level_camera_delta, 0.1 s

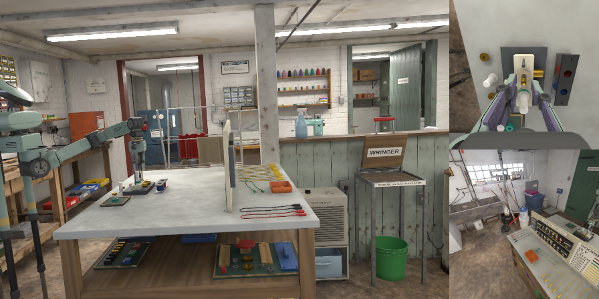R -493 331 1912, 0 100 0, 100 0 -3, 27. Base. Camera 1316, -1 13 99, 100 6 0

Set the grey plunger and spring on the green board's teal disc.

R500519500500500500497
